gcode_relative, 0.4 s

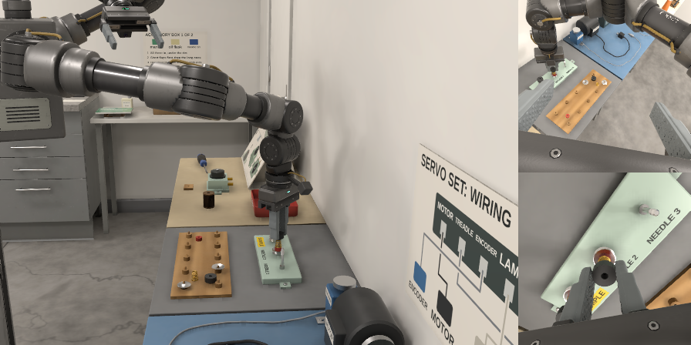R 595 -382 875, 0 0 -100, -82 -57 0, 25. L 321 -107 1310, 16 -80 -58, -98 -20 0, 110. Camera 112 -1526 1389, 34 90 -28, 94 -35 1

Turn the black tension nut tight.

T1 G91 G1 X0.0 Y0.0 Z0.0 A0.1 B-0.1 C-46.9 S20.3
